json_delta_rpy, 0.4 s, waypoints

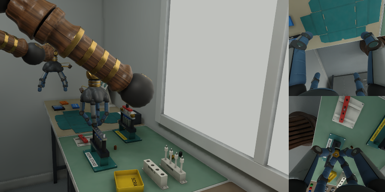R 587 -117 160, 0 -1 -100, 53 -85 1, 20, tips 0 -23 180, 17 7 177, -2 17 178, -18 6 178. L 823 446 239, 0 0 -100, 0 -100 0, 195, tips 0 110 179, 110 0 179, 0 -110 179, -110 0 179. Camera -232 -817 520, 87 46 -20, 47 -88 4

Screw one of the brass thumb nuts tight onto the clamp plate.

{"right": {"position": {"x": -1.2, "y": 2.3, "z": -0.7}, "rotation": {"roll": 0.0, "pitch": 0.1, "yaw": 0.1}, "grip": 0.14, "thumb": {"thumb_x": 0.0, "thumb_y": -3.8, "thumb_z": -0.4}, "index": {"index_x": 3.1, "index_y": 0.6, "index_z": -0.6}, "middle": {"middle_x": -0.8, "middle_y": 3.4, "middle_z": -0.8}, "ring": {"ring_x": -2.6, "ring_y": -0.6, "ring_z": -0.6}}, "left": {"position": {"x": -0.2, "y": 0.5, "z": 0.0}, "rotation": {"roll": 0.0, "pitch": -0.1, "yaw": 0.0}}}
